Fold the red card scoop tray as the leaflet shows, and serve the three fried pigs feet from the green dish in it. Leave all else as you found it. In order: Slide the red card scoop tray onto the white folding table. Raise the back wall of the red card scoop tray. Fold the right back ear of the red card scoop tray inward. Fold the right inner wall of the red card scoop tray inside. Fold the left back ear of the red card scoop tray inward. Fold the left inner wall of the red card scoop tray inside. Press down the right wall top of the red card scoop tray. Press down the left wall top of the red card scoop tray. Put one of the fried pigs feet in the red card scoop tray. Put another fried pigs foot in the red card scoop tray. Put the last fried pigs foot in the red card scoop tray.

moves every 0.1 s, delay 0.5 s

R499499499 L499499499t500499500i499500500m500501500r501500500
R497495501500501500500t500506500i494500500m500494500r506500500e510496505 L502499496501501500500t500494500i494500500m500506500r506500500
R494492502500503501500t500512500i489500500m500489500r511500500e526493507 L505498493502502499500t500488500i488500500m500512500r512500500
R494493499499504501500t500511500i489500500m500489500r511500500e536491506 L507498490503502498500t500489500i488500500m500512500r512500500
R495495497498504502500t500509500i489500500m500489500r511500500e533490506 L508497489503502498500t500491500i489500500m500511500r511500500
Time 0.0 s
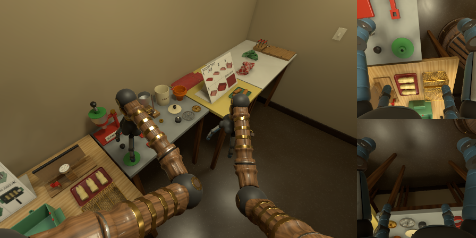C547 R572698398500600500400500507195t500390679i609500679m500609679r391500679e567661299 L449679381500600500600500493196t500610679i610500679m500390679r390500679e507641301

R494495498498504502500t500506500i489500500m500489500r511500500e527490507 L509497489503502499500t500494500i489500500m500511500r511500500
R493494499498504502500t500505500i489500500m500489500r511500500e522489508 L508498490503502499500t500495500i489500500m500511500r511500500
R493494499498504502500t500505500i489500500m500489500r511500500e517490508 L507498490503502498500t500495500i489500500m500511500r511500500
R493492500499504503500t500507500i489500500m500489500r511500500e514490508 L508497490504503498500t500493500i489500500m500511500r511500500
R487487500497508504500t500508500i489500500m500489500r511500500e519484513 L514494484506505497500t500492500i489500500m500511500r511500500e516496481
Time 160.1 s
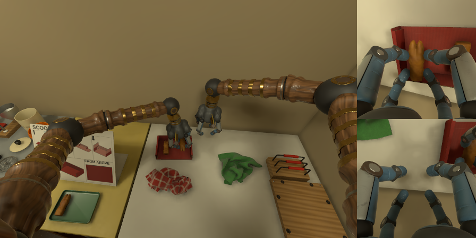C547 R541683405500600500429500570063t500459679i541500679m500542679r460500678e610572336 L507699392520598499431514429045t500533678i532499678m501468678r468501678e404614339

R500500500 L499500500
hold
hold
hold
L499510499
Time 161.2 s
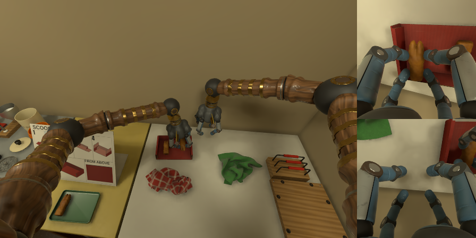C547 R541683405500600500429500570063t500459679i541500679m500542679r460500678e610572337 L507701393520598500431515429045t500532678i532499678m501468678r468501678e404615339

L499501499
hold
hold
L500500499t501494498i491504497m496507498r508496497
Lt500498499i497502499m498502499r503498499
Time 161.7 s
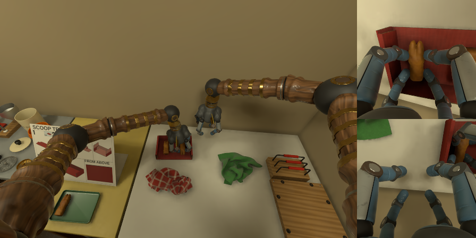C547 R541683405500600500429500570063t500459679i541500679m500542679r460500678e610572337 L507711393520598500431514429045t500532678i532499678m501468677r468501678e407620337

L500499499t500501500i501500500m500499500r499500500
L499496499m499499500
L496484499t500502500i501501500m499499500r498500500
L492470498m499499500r499499500
L483460493i502501500r498499500e480482501
L474459487500501501500t500501500m499498500r497499500e473479498
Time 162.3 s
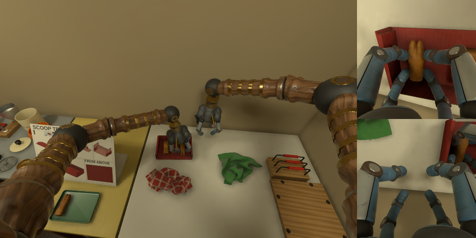C547 R541684405500600500429500570063t500459679i541500679m500542679r460500678e610572337 L507711393520598501431515429045t500532678i533499678m502468678r468501678e406620337

L468462479500501502500t500502501i502501500m499498501r497499501e468481493
L466468473499500503500i502500500m499498501
L464473469499501503500
L463476467499501503500m500499500
L462478466499501504500m500499500e467486482
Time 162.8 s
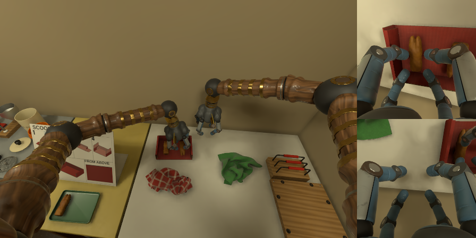C547 R541683405500600500429500570063t500459679i541500679m500542679r460500678e610572336 L503700392520598501431515429050t500535678i534499678m501466678r466501678e400615337

L462480465499501504500e469484482
L461482465499501504500e469485479
L461483465498500504500e470487477
L460483466498500504500e470486475
L460484466499501504500e470486472
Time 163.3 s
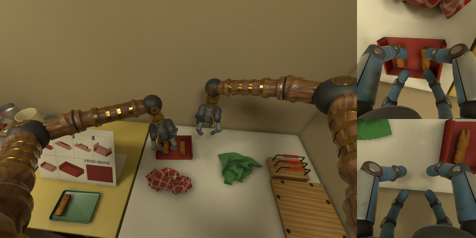C547 R541683405500600500429500570063t500459679i541500679m500542679r460500678e610572337 L484683378516599502430513430054t500537679i537500678m500464679r463500679e380607329

L459484467499501504500e470485469
L458485468499501503500e471483466
L456489469499500503500e472484462
L455493470499500504500e474485460
L454500473499501504500e476487458
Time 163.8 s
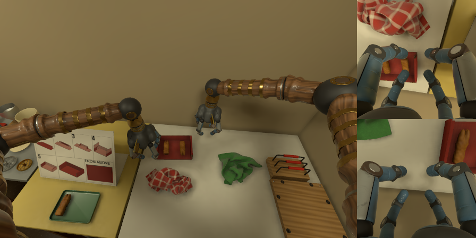C547 R541683405500600500429500570063t500459679i541500679m500542679r460500678e610572337 L463673360510599501429508430054t500537679i537500678m500463679r463500679e361599315

L453508476499501504500
L452513479499500504500
L453514479499500503500
L454516479499500503500
L454517480500501504500e490491458
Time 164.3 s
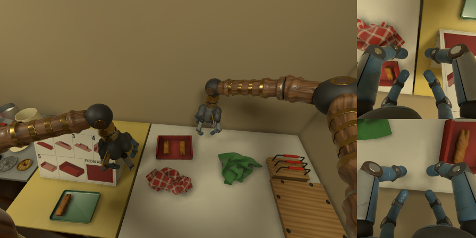C547 R541684405500600500429500570063t500459679i541500679m500542679r460500678e610572337 L439667343504600502428504431054t500537679i537500678m500463679r463500679e344591293

L454519480500501504500e493490461
L455520480500500504500
L456521480500500504500
L456522481500500504500e498493468
L457524481500500503500e498479480
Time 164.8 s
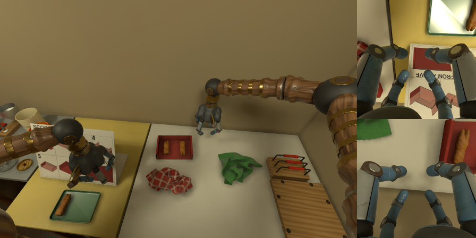C547 R542683406500600500429500570063t500459679i541500679m500542679r460500678e611572337 L413674332499600501427500432054t500537679i537500678m500463679r463500679e334587266

L458525481500500503500e498476486
L458526482501501504500e499476493
L462526483e500485493
L476515489500500502500
hold
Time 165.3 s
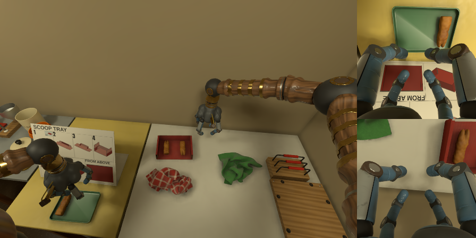C547 R542684406500600500429500570063t500459679i541500679m500542679r460500678e611573338 L388686322493600501426495433054t500537679i537500678m500463679r463500679e332583243

L501498499
hold
hold
hold
R501499498
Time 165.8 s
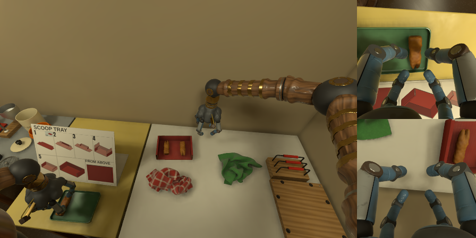C547 R542684406500600500429500570063t500459679i541500679m500542679r460500678e611573338 L367700313489599501426492433054t500537679i537500678m500463679r463500679e331574237

L502498499
R501499498
hold
hold
R501499499 L500510499500500498500t500503500i502500500m500498500r498500500
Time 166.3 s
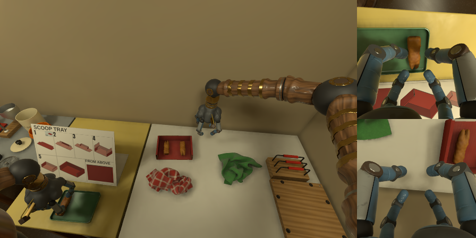C547 R542684406500600500429500570063t500459679i541500679m500542679r460500678e610573338 L367700313488599501426491433054t500537679i537500678m500463679r463500679e331574237

L499519499500500497500
L500519498500500497500t500502500
L501515498
L501513499
L501512499
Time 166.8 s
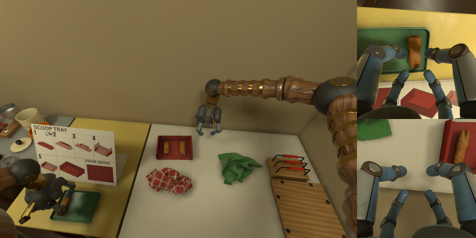C547 R542684406500600500429500570063t500459679i541500679m500542679r460500678e611573338 L368700313488599501426492433054t500537679i537500678m500463679r463500679e331573237

L501507499
hold
hold
hold
Lt500495500i496500500m500504500r505500500
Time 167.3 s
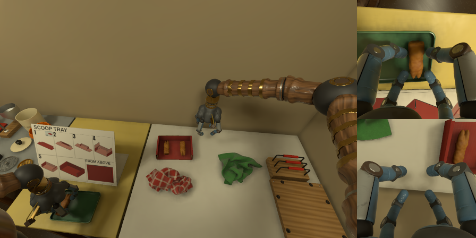C547 R542684406500600500429500570063t500459679i541500679m500542679r460500678e611573338 L368710313492600500426494433059t500539679i539500678m500461679r461500679e332580237

hold
Lt500495500m500504500r505500500
Lt500495500i496500500m500505500r506500500
Lt500500499i500501500r505500500
Lt500499500i500501500m500501500r501500500
Lt500495498i494501498m500505498r505500497
Lt500491497i489500496m499509496r510499495
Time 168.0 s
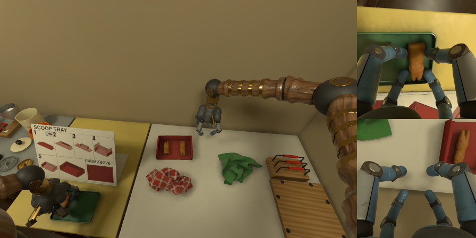C547 R542684406500600500429500570063t500459679i541500679m500542679r460500678e611573338 L367711313492600500426494433053t500536679i537500679m500464679r464500679e332582237

Lt500490496i485500494m499513494r514499494
Lr512499495
Li488502495
hold
Li489503495
L500498499r511498495
L500492499
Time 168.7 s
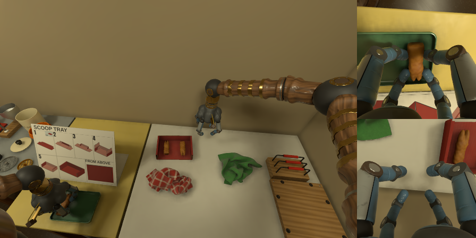C547 R542684406500600500429500570063t500459679i541500679m500542679r460500678e611573338 L367711313492600500426494433046t500532679i533498678m501467678r469501678e332582237

L501484499
L501478499
L501474499
L501478499i489504495r511497495
L501489499
hold
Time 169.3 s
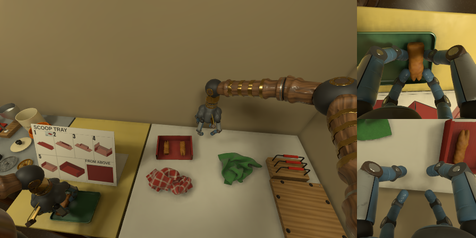C547 R542684406500600500429500570063t500459679i541500679m500542679r460500678e611573337 L367710313492600500426494433045t500532679i533498678m501468678r470501678e332581237

hold
hold
hold
L521490504
L541482510i489505495m498512495r510496495e499503528
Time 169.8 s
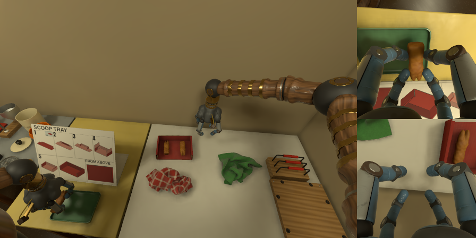C547 R542684406500600500429500570063t500459679i541500679m500542679r460500678e611573338 L367700313492600501426494433045t500532679i533499678m501468678r470501678e331574235

L550481514500499500500e499506536
L550482515
L550484514
L549485514
L549487514
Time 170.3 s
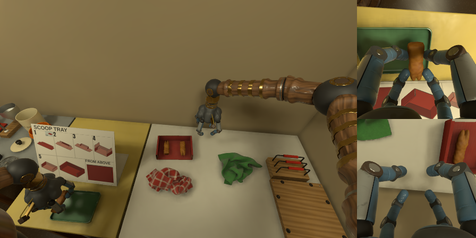C547 R542684406500600500429500570063t500459679i541500679m500542679r460500678e611573338 L371699314492600501426494433045t500532679i533499678m501468678r470501678e332574237

L550488515500499499500
L550489516m496511495r510496496
L550491516e518516555
L550493516e521514556
L550494516
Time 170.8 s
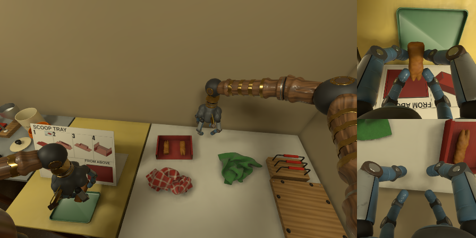C547 R542683405500600500429500570063t500459679i541500679m500542679r460500678e611572337 L397689322492600500427494432045t500532679i533499678m501468678r470500678e332578257

L551495515500499499500
L551496516
L549498519
L547499523
L544500528t500491496i489506496e537510543
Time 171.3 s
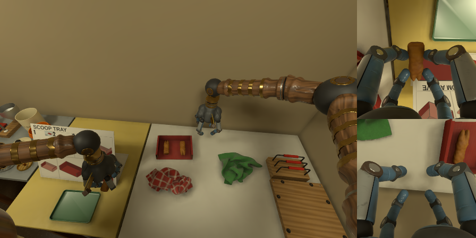C547 R542683405500600500429500570063t500459679i541500679m500542679r460500678e611572337 L424684332492600500427495432045t500532679i533499678m501468678r470500678e340587285

L541501532501499499500e537506539
L538502535
L535503538
L535505538501500499500
L535507537
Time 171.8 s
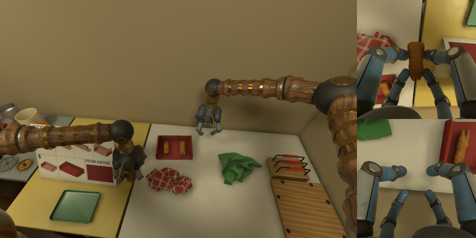C547 R542684405500600500429500570063t500459679i541500679m500542679r460500678e610572337 L450683342493600500428494431045t500532679i533499678m501468678r470500678e357597311

L534510538e539504525
L532513538501499499500e539505522
L531516537e540508519
L530519537e540510516
L528521537502500499500e540510514
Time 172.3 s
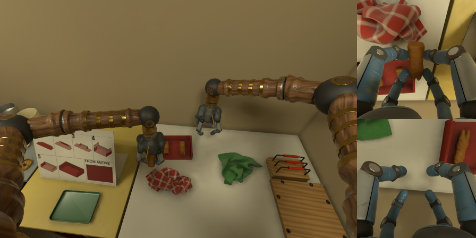C547 R541683405500600500429500570063t500459679i541500679m500542679r460500678e610572337 L471685362493600499429495430045t500532679i533499678m501468678r470500678e377600330

L525521534e538510511
L514514521e524507506
L503504507
hold
Lt501491496i488507495m495511496r510495496
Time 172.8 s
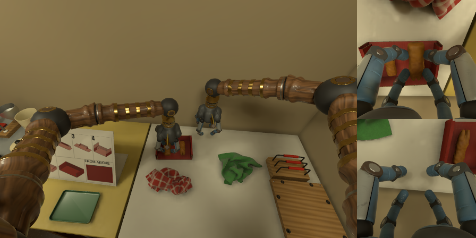C547 R541683405500600500429500570063t500459679i541500679m500542679r460500678e610572337 L488693383494600498429494429045t500532679i533499678m501468678r470500678e399604341

L499499499
hold
L500500499
L499500499
R499499499
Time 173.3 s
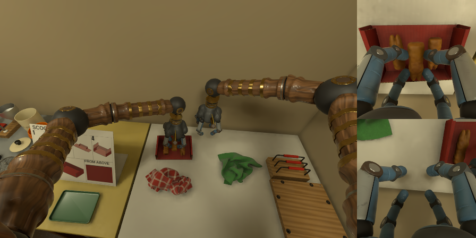C547 R541683405500600500429500570063t500459679i541500679m500542679r460500678e610572336 L495699392494600499429496429045t500532679i533499678m501468678r470500678e409606344

R499499499
hold
hold
L500509499
L500519500
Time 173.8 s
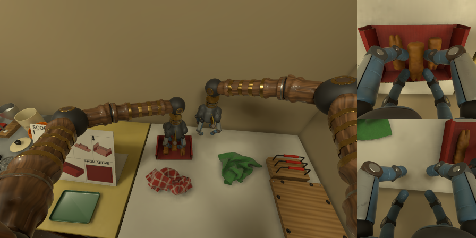C547 R541683405500600500429500570063t500459679i541500679m500542679r460500678e610572336 L495700393494600500429496429045t500532679i533499678m501468678r469500678e409606344

L500522499
L500519499
L500515499e506506499
L499510499
L500505498
